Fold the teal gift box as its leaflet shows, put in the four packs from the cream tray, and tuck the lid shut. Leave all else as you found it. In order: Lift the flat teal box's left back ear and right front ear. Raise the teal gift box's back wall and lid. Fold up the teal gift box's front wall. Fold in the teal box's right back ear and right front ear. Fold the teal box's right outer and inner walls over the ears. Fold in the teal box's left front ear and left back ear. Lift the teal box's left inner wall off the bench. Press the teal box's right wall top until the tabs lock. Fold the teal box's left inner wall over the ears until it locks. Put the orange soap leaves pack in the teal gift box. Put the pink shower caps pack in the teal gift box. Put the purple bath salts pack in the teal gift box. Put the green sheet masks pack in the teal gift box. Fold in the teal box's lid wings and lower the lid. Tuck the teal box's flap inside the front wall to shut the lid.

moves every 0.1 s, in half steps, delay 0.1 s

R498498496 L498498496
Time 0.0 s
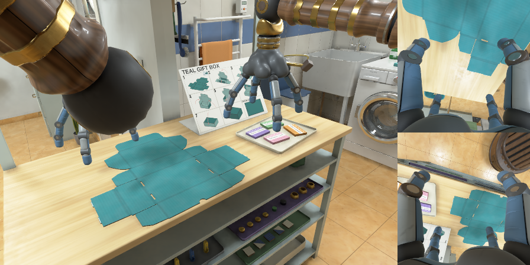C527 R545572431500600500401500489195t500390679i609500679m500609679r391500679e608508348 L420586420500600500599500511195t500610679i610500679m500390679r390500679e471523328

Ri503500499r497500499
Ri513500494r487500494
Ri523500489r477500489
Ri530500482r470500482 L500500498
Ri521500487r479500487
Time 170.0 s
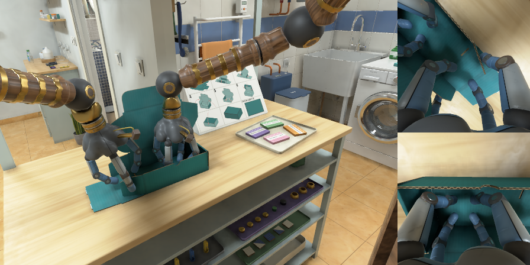C527 R475624442500600500402500522049t500466679i534500679m500534679r465500679e573517445 L436616416521597513553500415143t500558685i535500679m500395680r471500679e404502315

Ri502499501m499502501 Lt500482494
Lt500493495m500503500
Lt500505496m500503501
hold
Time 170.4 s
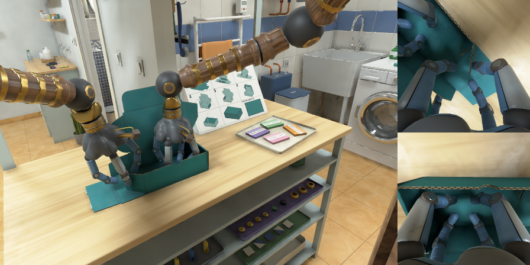C527 R475624442500600500402500522049t500466679i534500679m500534679r465500679e573517445 L435616417521597513553500415121t500538680i535500679m500398680r471500679e404502315

Rr499502501 Lt500506500m500503500
Rt500500501 Lt500505502m500513503
Lt500504503
Ri503499501 Lt500501503
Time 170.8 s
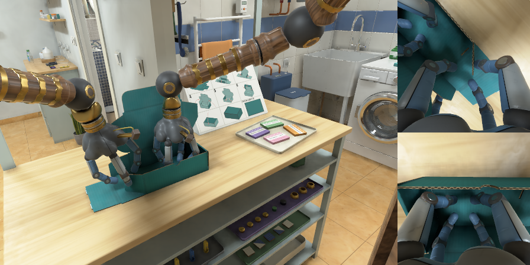C527 R475624442500600500402500522049t500466679i534500679m500534679r465500679e573517445 L435616417521597513553500415123t500547679i535500679m500404681r471500679e404501315

Rt500499500r499502501 Lt500496501
Lt500492499
Rm498502501 Lt500489496
hold
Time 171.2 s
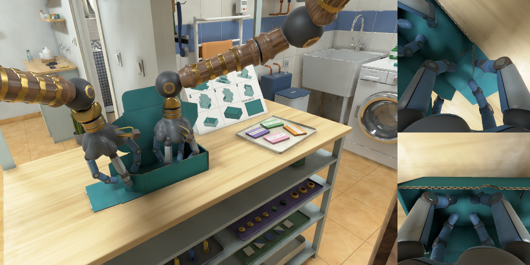C527 R475624442500600500402500522049t500466679i534500679m500534679r465500679e573517445 L435616417521597513553500415114t500546681i535500679m500412683r471500679e404501315

hold
hold
hold
Lt500511501m500513501
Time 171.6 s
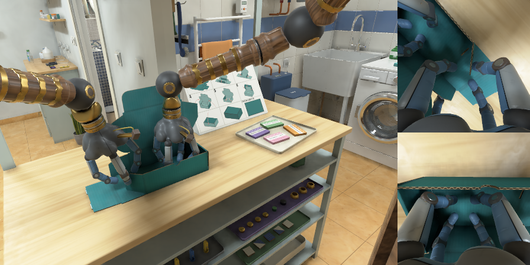C527 R475624442500600500402500522049t500466679i534500679m500534679r465500679e573517445 L435616417521597513553500415107t500539678i535500679m500412683r471500679e404502315

Rm498503502 Lt500516502m500514501
Rt500499500m498503501 Lt500517502
Lt500510501
Lt500498500
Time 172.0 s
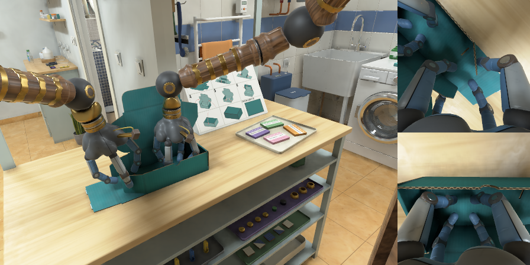C527 R475624442500600500402500522049t500465679i535500679m500534679r466500679e573517445 L435616417521597513553500415114t500556680i535500679m500422684r471500679e404501315

Ri503500501 Lt500485499
Rr498503500 Lt500483498
Lt500482496
Rt500499501r498503501 Lt500483495
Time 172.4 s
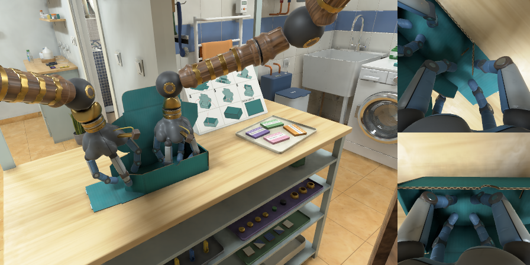C527 R475624442500600500402500522050t500465678i535500679m500535679r465501678e573517445 L435616417521597513553500415099t500541678i535500679m500422684r471500679e404502315

R504510498m499503502 Lt500488496
Rr498501501 Lt500500499
Lt500514503
Rr498500501 Lt500519505m500501499
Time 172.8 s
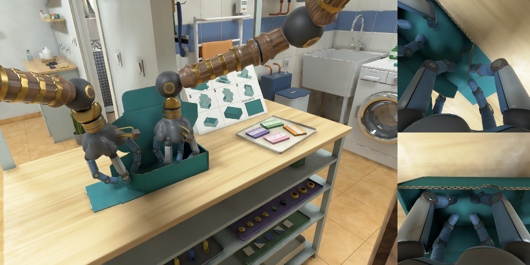C527 R475624442500600500402500522050t500465679i535500679m500534679r465501679e573517445 L435616417521597513553500415095t500537676i535500679m500422684r471500679e404502315

Lt500522505m500514500
Rm499504502 Lt500518503
Lt500508501
Rr498499501 Lt500492499
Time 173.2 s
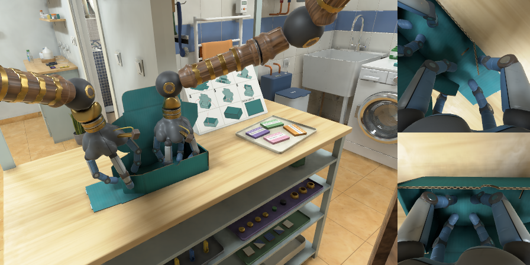C527 R475624442500600500402500522049t500465679i535500679m500534679r465501679e573517445 L435616417521597513553500415110t500560681i535500679m500430684r471500679e404501315

Lt500486498
Lt500478495
Lt500477493
Lt500478492
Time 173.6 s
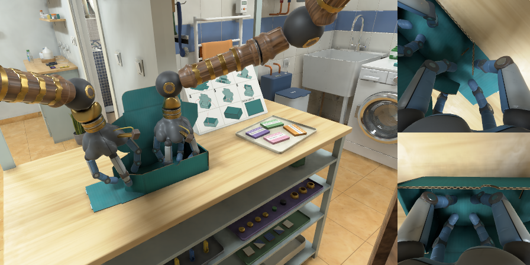C527 R475624442500600500402500522049t500465679i535500679m500534679r465501679e573517445 L435616417521597513553500415091t500542678i535500679m500432684r471500679e404502315

Rr498498502 Lt500489496
Ri502500502r498498502 Lt500505502
Rm500505502r498498501 Lt500521507
hold
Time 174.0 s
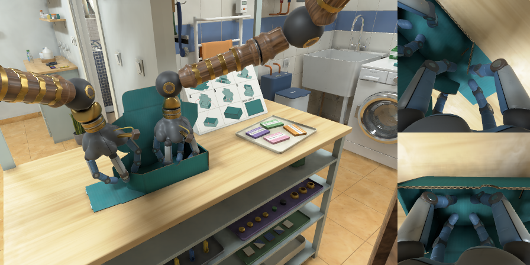C527 R475623442500600500402500522050t500465679i535500679m500534679r465501679e573517445 L435616417521597513553500415081t500533675i535500679m500432684r471500679e404501315

Ri502501501
Rr498498501
Rr498497501
hold
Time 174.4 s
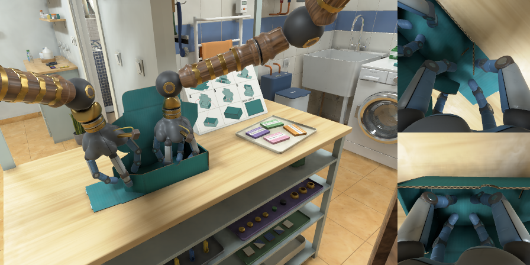C527 R475623442500600500402500522050t500465679i535500679m499535679r465501679e573517445 L435616417521597513553500415097t500549680i535500679m500432684r471500679e404501315

L504498498
L511498491502500498500
L518498486503500496500
Rm501505501 L523500489505500491500t500493498
L524500495508500487500t500489497
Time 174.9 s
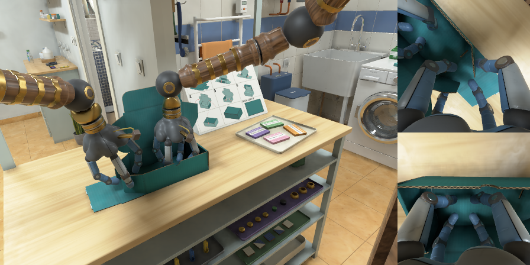C527 R475623442500600500402500522050t500465679i535500679m500535679r465500679e573517445 L437616415523596514553500415097t500549680i535500679m500432684r471500679e404502312

Rt500499500 L527500505512500482500t500488496e511522478
L530502512515502476500e518530480
Rt500500499i502502500m501503501 L530500518519502474500t500499499e526540479
Rr498498500 L528500519519500474500t500507501r499502500e530544480
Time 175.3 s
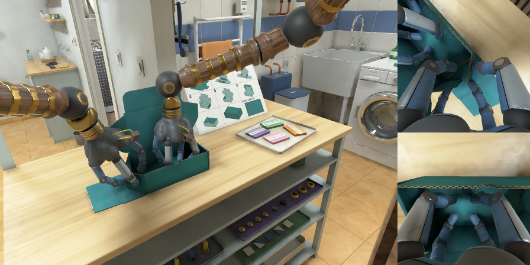C527 R475623442500600500402500522052t500464679i535499679m500536679r465499679e573517445 L442616416535591522553500415082t500537676i535500679m498436684r471499679e406507306

Rt500501500i502503501m500502502 L524500515515500476500t500515504
L522500511514500480500t500521505
Rt500501499i498501499m500498499r504502499 L519500508t500506503r500499500
Rt500505498i492500497m500494497r510503497 L512500503t500502502i496500499
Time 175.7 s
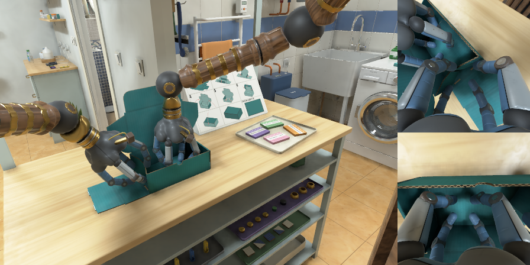C527 R475624442500600500402500522048t500465679i534500678m499533678r464497678e573517445 L447616419551579533554500416089t500548679i537500680m497439684r470501679e413516301

Rt500505498i492500497m501493497r510503497 L504500500495502509500t500496501i494499498
Rt500505499i493500498r508502498 L495498495490502517500t500494500i492500498
Ri497500499 L484498488485502524500i492502498
Rt500496502i508500503m500508503r492500503 L478496483481502528500t500499499i492506498
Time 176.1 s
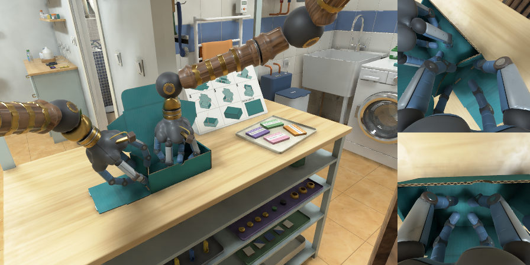C527 R475624442501600500402501522039t500469677i527500676m500527676r473500676e572517444 L446616419547583530553500415086t500544680i535496679m497438684r470500679e411513303

Rt500494503 L471498475480502533500e467446540
Rm500507503 L462496472482502532500t500503500i505509501m500502500e470446538
Rt500494503i505500502m500506502r494500502 L454494469482502530500t500502500i511509503m500502500e476452533
Rt500494503i505500502m500505502r494500502 L446492466481500528500i513510504e480456531
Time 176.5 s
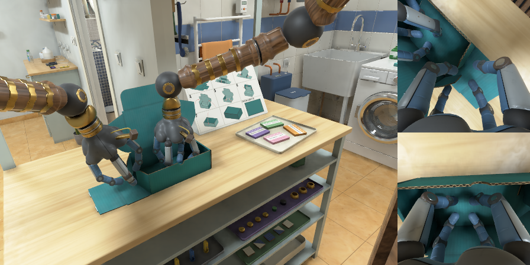C527 R475624442501600500402501522044t500468678i532500677m500531677r469500677e572517444 L438614414528594518553501415087t500544679i529498677m500437684r470500679e403502308

Rt500494503i505500502m500506502r494500502 L433484466483500526500i511507503e479454523
Rt500494503i505500502m500505502 L421474467483500524500i503500502e478452517
Rt500494503m500505503r495501502 L417468466485500522500i496494499e479454513
Rt500493503i505501502 L424470469486502520500i493494498e483458510
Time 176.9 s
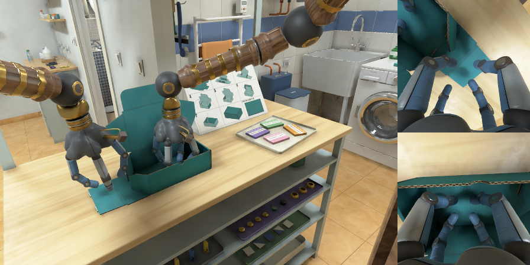C527 R475624442501600500402501522047t500467678i533500678m500534678r466500678e572516444 L423611406509599506554500416086t500545679i543507681m500439684r470500679e398492311

Rm500505503r496501502 L453482482492500513500i494496498e491476509
L489494493497500504500
Li498499500
Rt500493502i504500502m500506502r497500502
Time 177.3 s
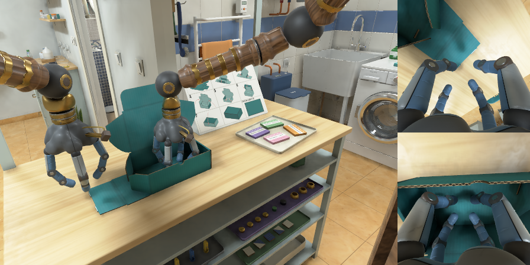C527 R475624442500600500402500522048t500466679i535500679m500534679r465500679e573517445 L412607402500600500553500415086t500545679i536500679m500439684r470500679e396486311

R506504497t500490502i507500502m499509502r494500502 L506508499
R503480496500498500500t500483502i513500502m499516502r487500502 L520536498500496500500
R501454492500494500500t500484501i515500501m500517501r485500501 L534562498500492500500
R495438491498494502500t500496499i506500499m500506499r494500499e502476520 L534560496500494502500e525540519
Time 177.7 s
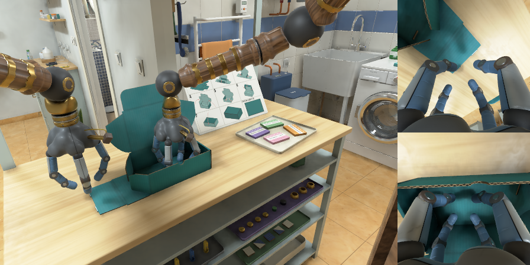C527 R475622441500600500402500521066t500456681i541500680m499542680r459500680e573516445 L413611402501600500554500416086t500545679i535500679m500439684r470500679e397489312

R488440485497496504500t500505498i499500498m500498498r501500498e500478518 L524546495500496502500e518528518
R471450473492496513500i496500499m500495499e499490506 L512532499e514520514
R455462459486498520500t500504499r503500499e500506496 L506522497
R439468449481500525500e498516486 L504514498
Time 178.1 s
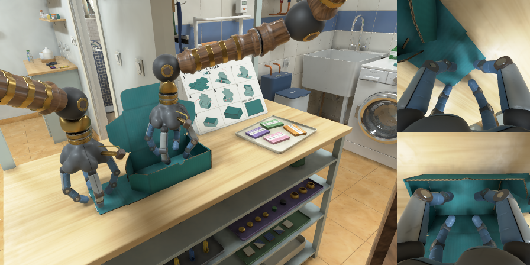C527 R471610438495600497402496518073t500454679i546500679m500546679r454500679e575513448 L418622401500600500557500418086t500545679i535500679m500439684r470500679e401496314

R433474444479500527500e496524480 L504516498
R429484444479500529500e491526475
R429496448483500526500
R440512455487500522500
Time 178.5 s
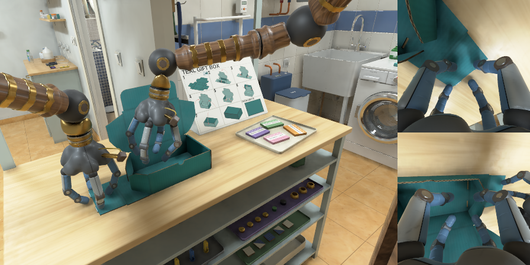C527 R455604426476596483404480519070t500455679i545500679m500545679r456500679e574517445 L418623402498600503557503418085t500545679i535500679m499440683r470500679e401496314

R453528465490500515500
R475538481495500509500
R493540493
R502542498e492510487 L503512496
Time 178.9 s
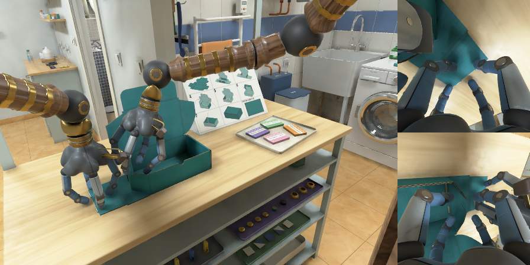C527 R444610418466591476407471521069t500455679i545500679m500545679r456500679e569523437 L418623402498600503557503418084t500545679i535500679m499441683r470500679e401496314

R502538500e491506489
R502522500e493504493
R502506500 Lt500499499
hold
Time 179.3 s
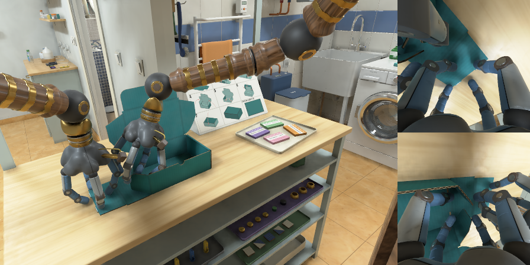C527 R444617418466591475407471521069t500455679i545500679m500545679r456500679e568524436 L418623402498600503557503418084t500545679i535500679m499441683r470500679e401496313

Lt500501500
Lt500501501
hold
R502496500
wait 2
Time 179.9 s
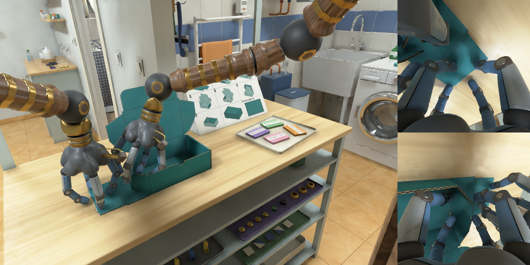C527 R444616418466591476407470521069t500456679i545500679m500545679r456500679e569524436 L418623402498600503557503418084t500545679i535500679m499441683r470500679e401496313

R504498502498500502500
R513500508493500509500
R524502515490500515500
R529504521488500518500 Lt500500499
